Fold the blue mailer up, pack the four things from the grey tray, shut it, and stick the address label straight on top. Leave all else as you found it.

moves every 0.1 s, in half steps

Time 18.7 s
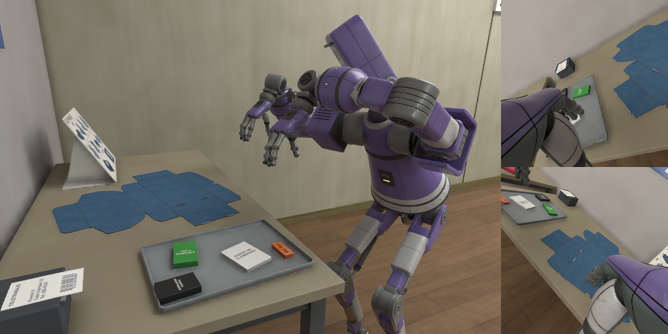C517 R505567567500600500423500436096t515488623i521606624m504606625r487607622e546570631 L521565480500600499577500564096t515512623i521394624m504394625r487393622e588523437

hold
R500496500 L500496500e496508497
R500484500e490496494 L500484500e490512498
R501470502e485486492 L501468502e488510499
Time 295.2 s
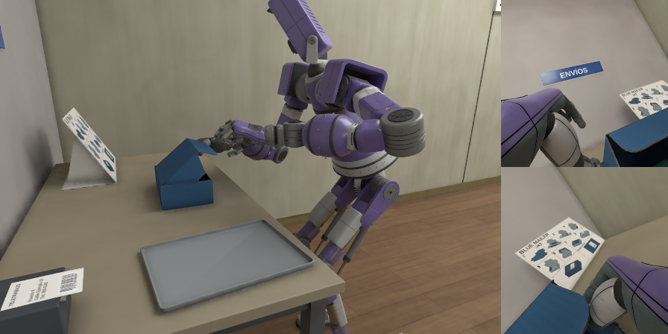C517 R437582560428535441437500577000t516537625i517551625m507545563r490543556e526596626 L477560498426564522567573511032t515486624i515421625m506457574r490460566e589540445

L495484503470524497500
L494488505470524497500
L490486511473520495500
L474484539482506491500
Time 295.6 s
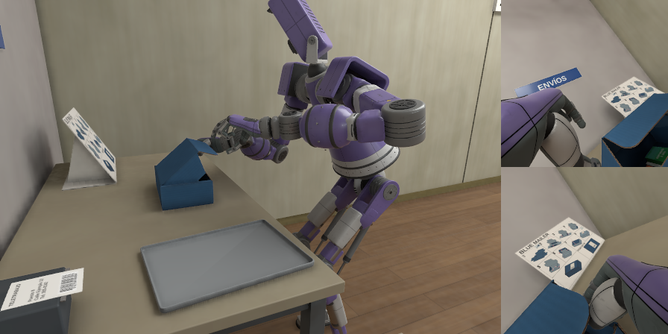C517 R437582560428535441437500577000t516537625i517551625m507545563r490543556e526596626 L476557499432570519569571485032t515486624i515421625m506457574r490460566e587535444

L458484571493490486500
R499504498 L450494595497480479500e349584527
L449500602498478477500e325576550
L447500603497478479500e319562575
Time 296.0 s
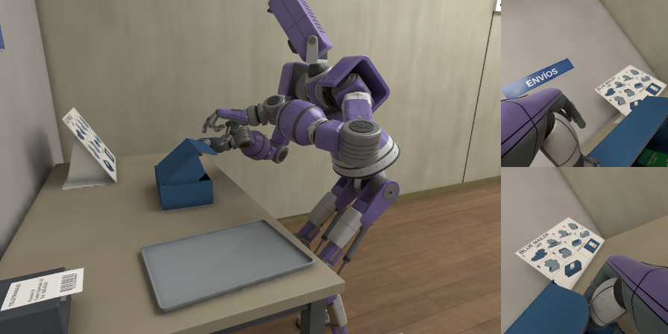C517 R437583560427535441437500578000t516537625i517551625m507545563r490543556e526597626 L466556516440579510579561490032t515486624i515421625m506457574r490460566e560550449

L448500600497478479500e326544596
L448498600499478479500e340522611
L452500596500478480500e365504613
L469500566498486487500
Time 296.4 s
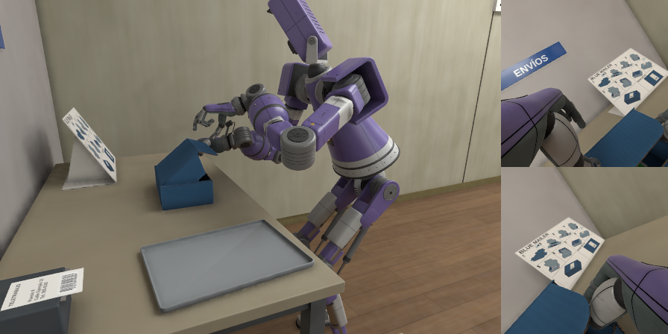C517 R437583560428535441437500578000t516537625i517551625m507545563r490543556e526597626 L456556536451587501587549502032t515486624i515421625m506457574r490460566e527555471

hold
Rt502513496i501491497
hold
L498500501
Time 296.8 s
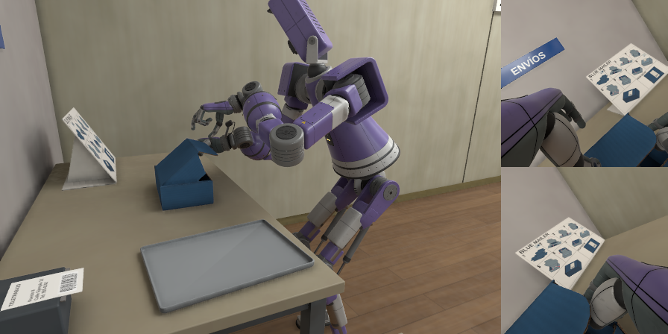C517 R437583560428535441437500577000t516538624i517552626m507545563r490543556e526597626 L455556539453588499588547504032t515486624i515421625m506457574r490460566e523555474

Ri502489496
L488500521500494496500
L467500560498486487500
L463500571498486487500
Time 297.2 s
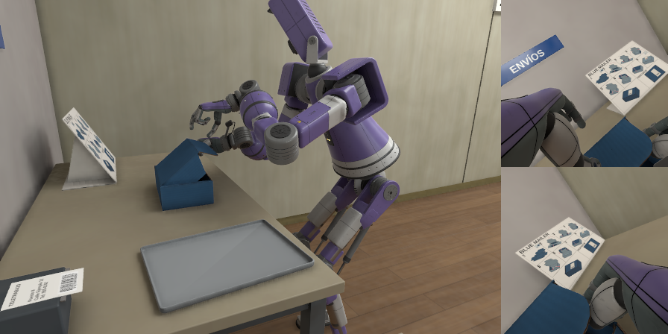C517 R437583560428535441437500577000t516537625i517551626m507545563r490543556e526597626 L452556544457590497590544508032t515486624i515421625m506457574r490460566e517554482

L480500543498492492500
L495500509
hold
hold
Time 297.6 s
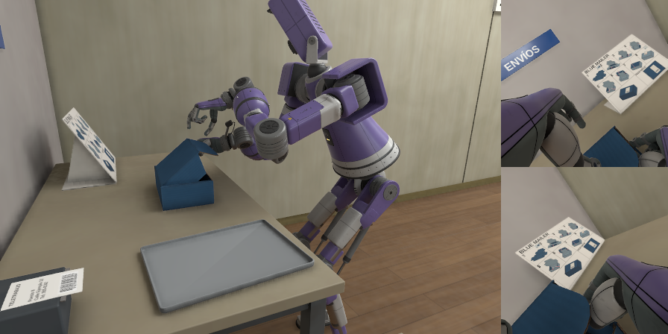C517 R437583560428535441437500577000t516537625i517551626m507545563r490543556e526597626 L450556549460592495591540511032t515486624i515421625m506457574r490460566e513553489

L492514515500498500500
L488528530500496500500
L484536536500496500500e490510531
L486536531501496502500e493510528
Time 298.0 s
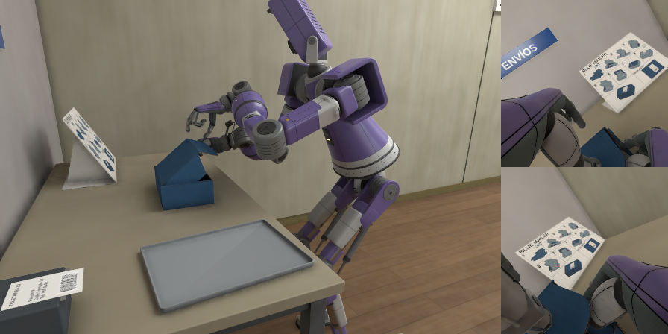C517 R437583560428535441437500577000t516537625i517551626m507545563r490543556e526597626 L448559553460592494591540513032t515486624i515421625m506457574r490460566e512555493

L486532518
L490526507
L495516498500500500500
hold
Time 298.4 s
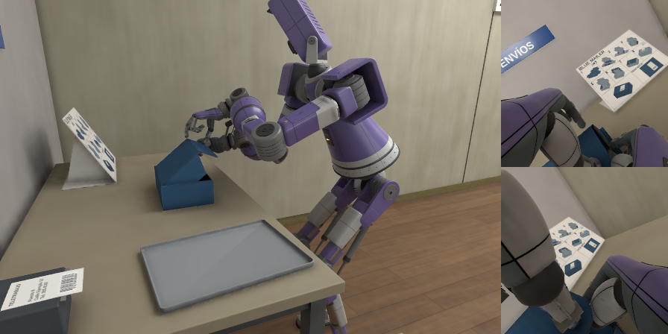C517 R437583560428536441437500577000t516537625i517551626m507545563r490543556e526597626 L446565556460591493590541514032t515486624i515421625m506457574r490460566e512557495

L499502498
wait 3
R500500500t501507498i501495498
R498500501t501500500i500499500
R498498501t500499500i500501500
Rt500499500i500501500
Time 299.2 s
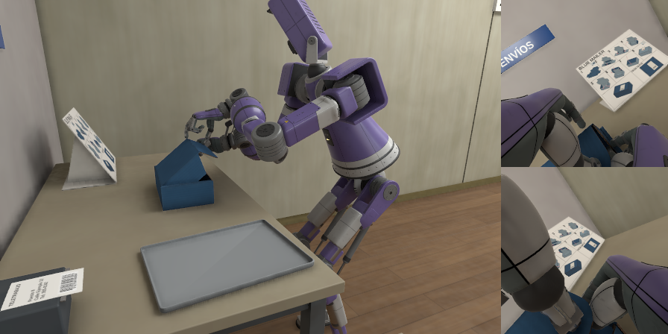C517 R437583560428536441437500577000t516535625i517552626m507545563r490543556e525597626 L446566556460591493590541514032t515486624i515421625m506457574r490460566e512557495

R498496501t500498500i500502500
Rt500498500i499503500
R499496503t500492499i499511500m500499504r500498504
R504498503t500486498i498516500m500498505r500499505
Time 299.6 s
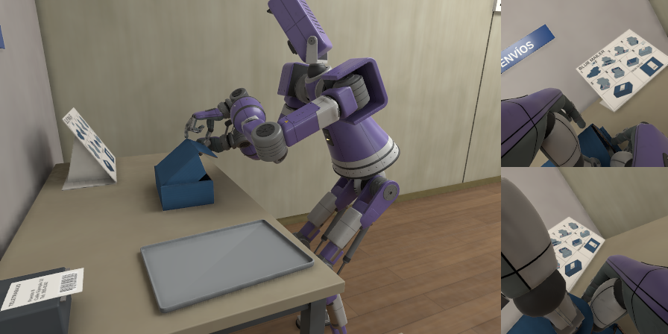C517 R437582560428536441436500577004t515532625i516556626m507545564r490543557e525597626 L446566556460591493590541514032t515486624i515421625m506457574r490460566e512557495

R520498510t500485499m500499507r500499505
R539498517t500488499r500499505 Lt500499501
R547496524t500494500m500501504r500499504e530502530
R546496531t500503501m500500502r500499503e530498539
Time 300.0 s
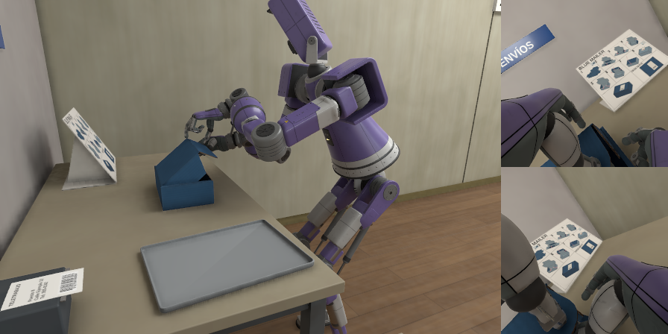C517 R443582563428536441436500577025t515517623i515570626m507544571r490541564e530597630 L446566556460591493590541514032t515485625i515421625m506457574r490460566e512557495

R538494557t500507501m500500502r500499502e534490562
R531492580m500500502e536480585
R514490580502492499500t500504500r500500501 Lt501500499
R496494562502486499500m500500502
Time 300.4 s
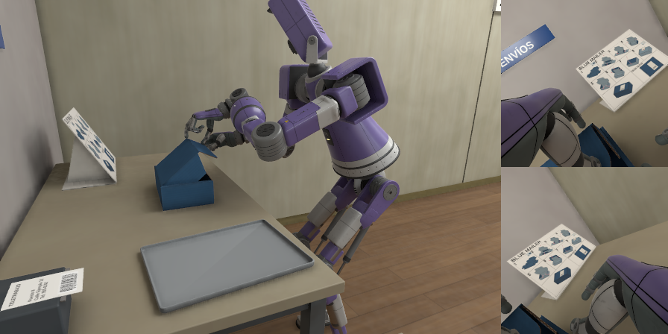C517 R450580577429536439435500576018t515523624i515570626m507544573r490540566e536593645 L446566556460591493590541514031t515485625i515421625m506457574r490460566e512557495

R491496533
R496498511500496500500 Lt500501500
hold
Lt500501500
